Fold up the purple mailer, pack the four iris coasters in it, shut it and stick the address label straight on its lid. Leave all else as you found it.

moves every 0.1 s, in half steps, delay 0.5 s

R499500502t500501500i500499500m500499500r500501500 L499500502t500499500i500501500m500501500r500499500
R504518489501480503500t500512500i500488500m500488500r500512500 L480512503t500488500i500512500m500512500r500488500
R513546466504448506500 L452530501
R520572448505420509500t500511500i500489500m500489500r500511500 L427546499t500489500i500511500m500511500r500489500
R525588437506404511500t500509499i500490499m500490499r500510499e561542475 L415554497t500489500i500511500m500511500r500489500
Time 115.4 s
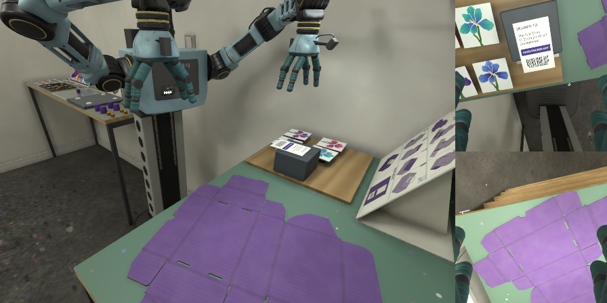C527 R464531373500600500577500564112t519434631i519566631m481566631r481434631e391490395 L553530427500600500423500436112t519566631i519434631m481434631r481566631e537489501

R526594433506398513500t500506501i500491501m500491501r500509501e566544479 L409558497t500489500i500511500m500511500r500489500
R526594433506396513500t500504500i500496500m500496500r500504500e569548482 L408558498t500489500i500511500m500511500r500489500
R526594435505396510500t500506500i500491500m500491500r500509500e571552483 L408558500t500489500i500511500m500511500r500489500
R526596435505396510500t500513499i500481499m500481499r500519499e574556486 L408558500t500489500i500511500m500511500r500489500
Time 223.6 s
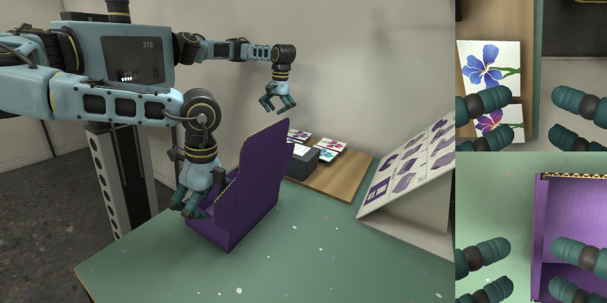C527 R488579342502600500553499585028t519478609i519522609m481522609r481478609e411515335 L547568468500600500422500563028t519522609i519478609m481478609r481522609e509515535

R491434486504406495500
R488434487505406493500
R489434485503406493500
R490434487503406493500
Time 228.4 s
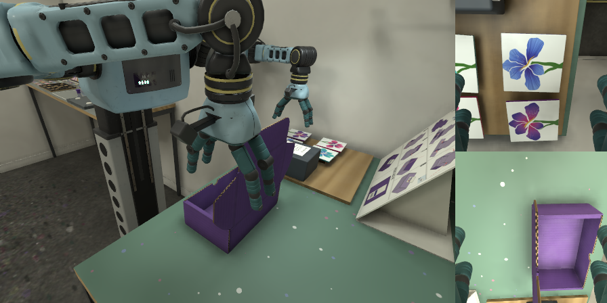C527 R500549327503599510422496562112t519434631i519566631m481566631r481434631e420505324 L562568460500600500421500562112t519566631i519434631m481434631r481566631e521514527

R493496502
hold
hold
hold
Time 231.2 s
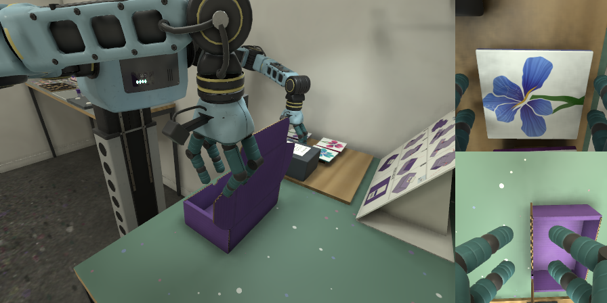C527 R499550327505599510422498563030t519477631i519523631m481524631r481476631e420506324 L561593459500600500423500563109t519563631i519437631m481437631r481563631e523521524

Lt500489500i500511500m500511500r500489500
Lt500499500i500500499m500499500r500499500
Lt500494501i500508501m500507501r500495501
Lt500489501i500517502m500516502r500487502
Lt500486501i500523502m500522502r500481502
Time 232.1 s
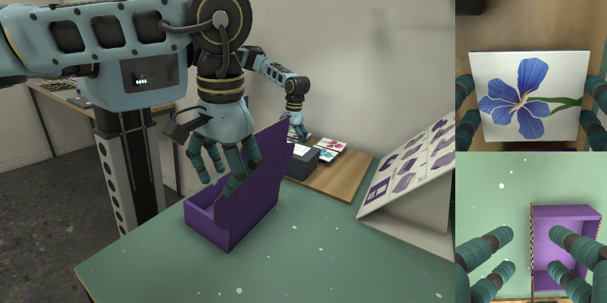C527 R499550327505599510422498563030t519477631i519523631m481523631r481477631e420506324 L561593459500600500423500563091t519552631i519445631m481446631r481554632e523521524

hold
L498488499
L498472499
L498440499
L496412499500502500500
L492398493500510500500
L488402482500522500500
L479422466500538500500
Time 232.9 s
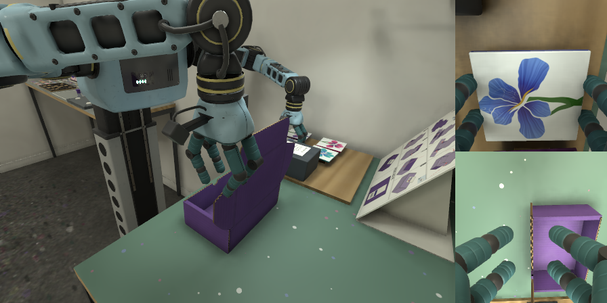C527 R499550327505599510422498563030t519477631i519523631m481523631r481477631e420506324 L561592459500600500423500563090t519552631i519446631m481447632r481553632e523521524

L471444452500556500500
L462468438500574500500
L456482425500588500500
L451492416500596500500e535528438
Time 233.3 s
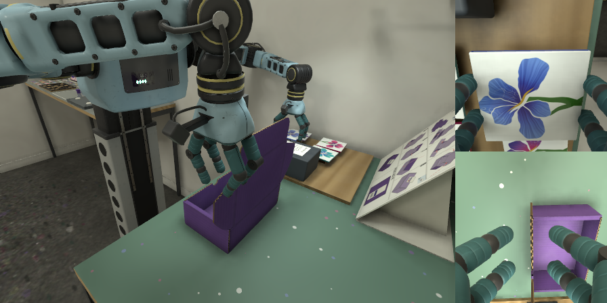C527 R499550327505599510422498563030t519477631i519523631m481523631r481477631e420506324 L561579458500600500424500566090t519552631i519446631m481447632r481553632e523518525

L450496414500600500500
L448498413500602500500
L448498413500604500500
L448498413500604500500
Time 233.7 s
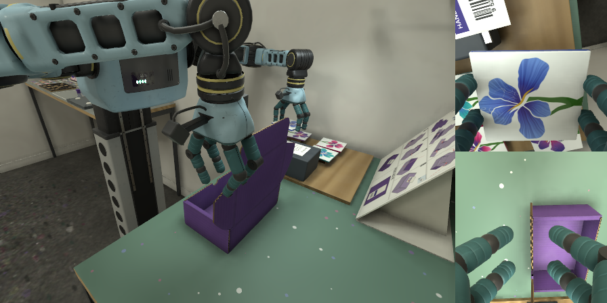C527 R499550327505599510422498563030t519477631i519523631m481523631r481477631e420506324 L556570450500600500450500587090t519552631i519446631m481447632r481553632e527521519

L449500411500602500500
L449498411498602499500
L449500411498598499500
R497498501 L448498413498590499500
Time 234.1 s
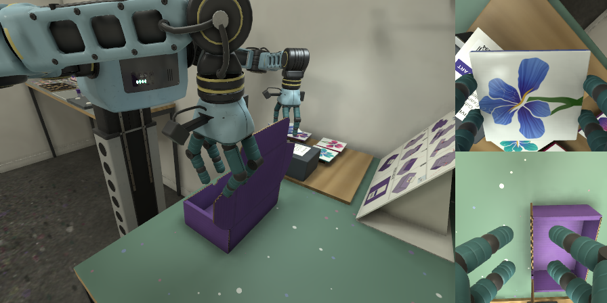C527 R499550327505599510422498563030t519477631i519523631m481523631r481477631e420505324 L548569436500600500505500600090t519552631i519446631m481447632r481553632e532525508

L446500412500576500500e510506409
L440502406500558500500
L435506397500538500500
L430508387498510499500
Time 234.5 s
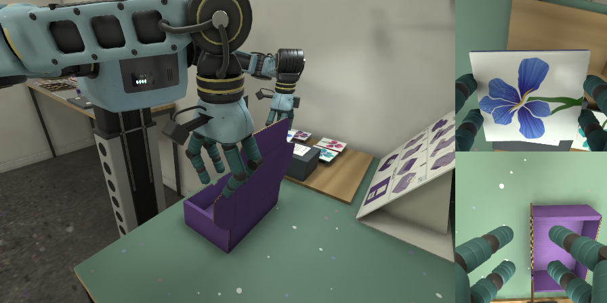C527 R499550327505599510422498563030t519477631i519523631m481523631r481477631e420505324 L540569421500600500561500580090t519552631i519446631m481447632r481553632e536529494

L424510380498484499500
L421510377498462499500
L420512376498450499500
L420512376498444499500
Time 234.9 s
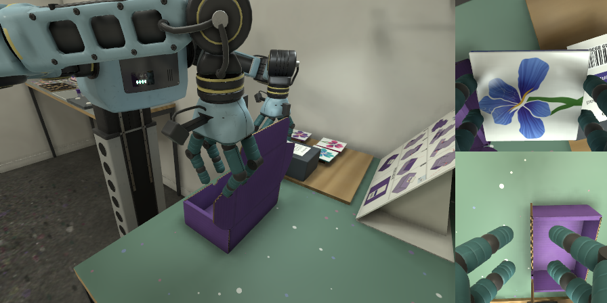C527 R499550327505599510422498563030t519477631i519523631m481523631r481477631e420506324 L531570406500600501588500548090t519552631i519446631m481447632r481553632e537530478

L424518382496446499500
L442530406496458499500
L463540436496474499500
L481532467496486500500
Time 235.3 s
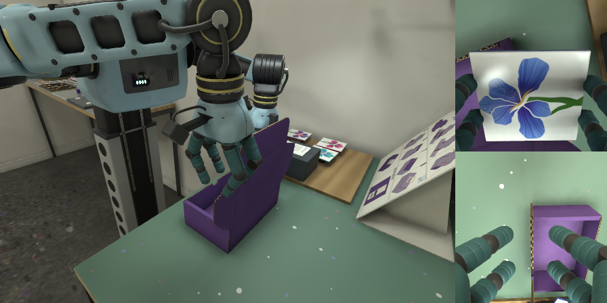C527 R499550327505599510422498563030t519477631i519523631m481523631r481477631e420506324 L519572386500600501584499555090t519552631i519446631m481447632r481553632e531532456

hold
hold
L499502502
hold
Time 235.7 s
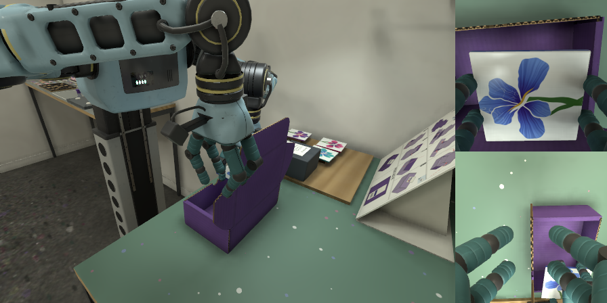C527 R498550327505599510422498563030t519477631i519523631m481523631r481477631e420506324 L508575367500600502566499575090t519552631i519446631m481447632r481553632e521533440

hold
hold
hold
L502498505
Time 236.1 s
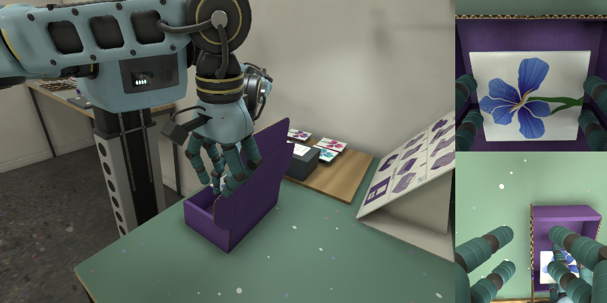C527 R499550327505599510422498563030t519477631i519523631m481523631r481477631e420506324 L506579364500600500563500577090t519552631i519446631m481447632r481553632e520534439

hold
hold
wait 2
L501528503
L501556503
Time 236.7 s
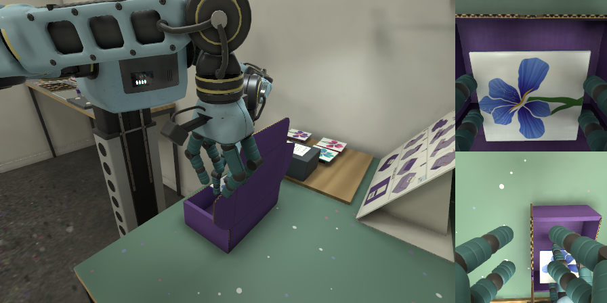C527 R498550327505599510422498563030t519477631i519523631m481523631r481477631e420506324 L507579364500600500563500578090t519552631i519446631m481447632r481553632e520534439

L501576503
L499580502500500500500e489524502
L499572502
L499560504
L499544504
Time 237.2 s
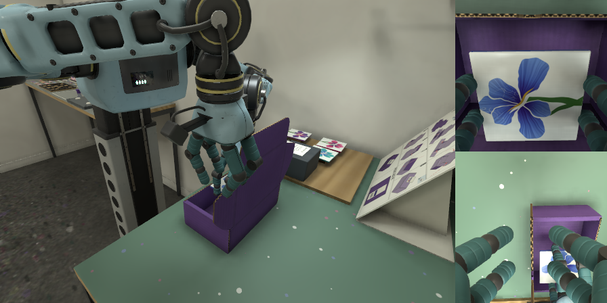C527 R498550327505599510422498563030t519477631i519523631m481523631r481477631e420506324 L507581364500600500563500578090t519552631i519446631m481447632r481553632e520536440

L499530504
L501516503
Lt500486501r500484501
hold
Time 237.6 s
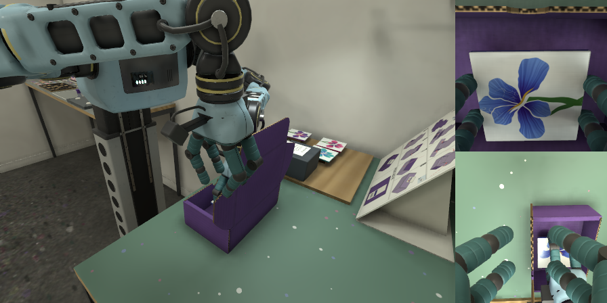C527 R499550327505599510422498563030t519477631i519523631m481523631r481477631e420505324 L507594364500600500563500578090t519552631i519446631m481447632r481553632e518539440

hold
Lt500493501i500510502m500509501r500492501
Lt500501500i500501500m500501500r500500501
Lt500502500i500498500m500498500r500502500
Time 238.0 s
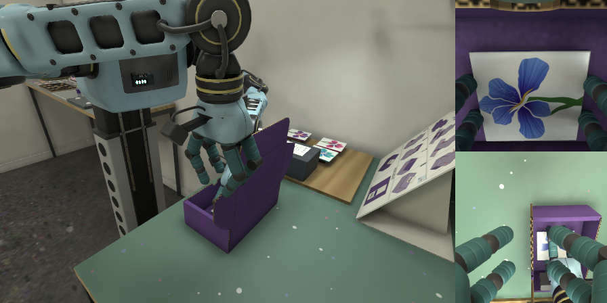C527 R498550327505599510422498563030t519477631i519523631m481523631r481477631e420505324 L507599364500600500563500578090t519552631i519446631m481447632r481553632e517541440

Lt500504500i500496500m500496500r500504500
Lt500510500i500491500m500490500r500509500
Lt500510500i500490500m500489500r500512499
Lt500506500i500494500m500490499r500512498
Li500498500m500493499r500509498
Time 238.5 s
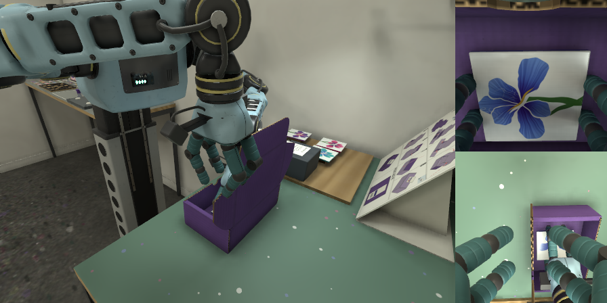C527 R498550327505599510422498563030t519477631i519523631m481523631r481477631e420506324 L507599364500600500563500578093t519554631i519445631m481446631r481555632e517541440

L499498504
L499492502t500498501i500503501m500502501r500498501
L497472503t500494502i500508503m500510504r500489504
L497442503t500491503i500513504m500516505r500483505
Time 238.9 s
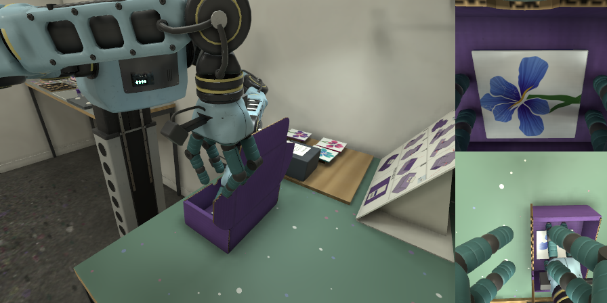C527 R498550327505599510422498563030t519477631i519523631m481523631r481477631e420506324 L507599364500600500563500578112t519564631i519436631m481435631r481565631e517541440

L496416509t500492502i500512503
L496398516t500502499i500497499m500498499r500502499
L504394529500504500500t500501499i500499499m500499499r500500499
L514396546500508500500t500507498i500491497m500492496r500507497
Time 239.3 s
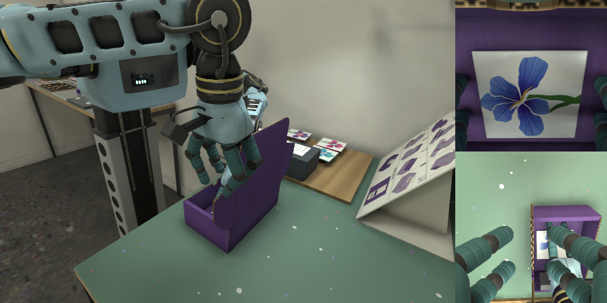C527 R499550327505599510422497563030t519477631i519523631m481523631r481477631e420506324 L507598364500600500563500578108t519562632i519438632m481434632r481567631e518541440

L531414570502520501500e548466549
L552440593502536501500e560460577
L568464611502548501500e563464602
L579478623502556501500
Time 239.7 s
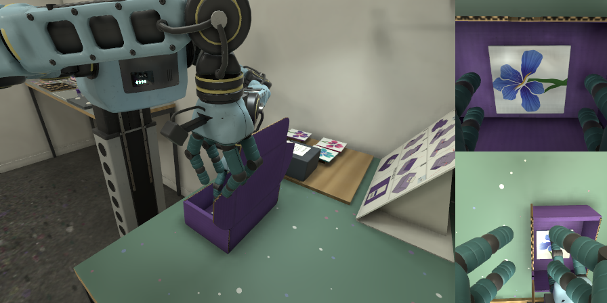C527 R498550327505599510422497563030t519477631i519523631m481523631r481477631e420506324 L507583366500600499563500577098t519558632i519443634m481442634r481558634e521536441

L583486629502554501500
L582490631504546501500
L580492630504526501500
L579492628503500499500t500501500
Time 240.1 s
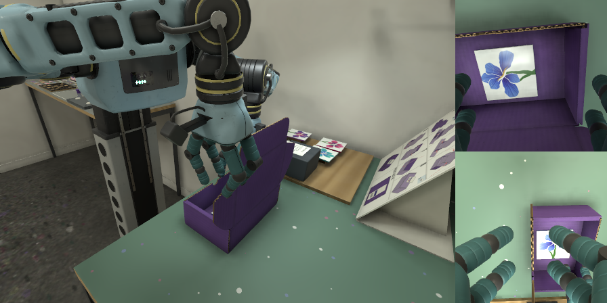C527 R498550327505599510422497563030t519477631i519523631m481523631r481477631e420505324 L514572379500600499575500566107t519562631i519438632m481438631r481562632e530530453

L579494628503470499500
L577494627502440501500
L575496626502420501500
L573496625502406501500e476472611
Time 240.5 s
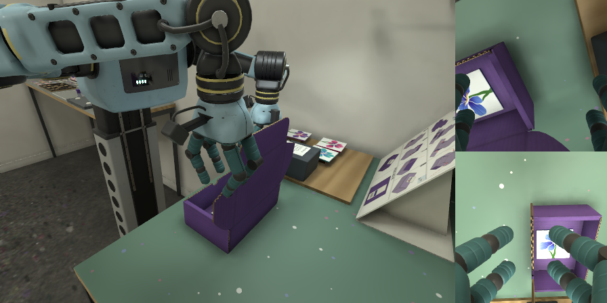C527 R499550327505599510422497563030t519477631i519523631m481523631r481477631e420506324 L528570399500600499590501544108t519562631i519438632m481437631r481562632e537528475

L574496623502400501500
L572496623502398501500
L572496623502398501500
L572496623503398499500
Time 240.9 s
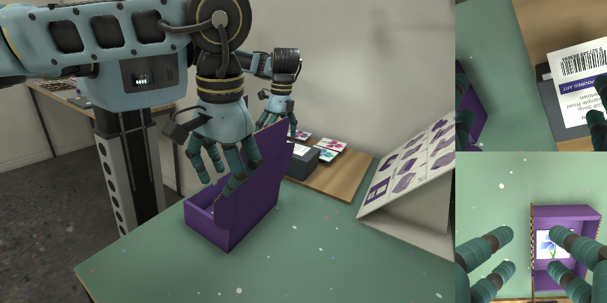C527 R499550327505599510422497563030t519477631i519523631m481523631r481477631e420506324 L541569420500600499575501566109t519563631i519438632m481437631r481562632e536526496

L572496623503398499500
L570496622503398499500
L570496622503400499500
L570496622501400498500
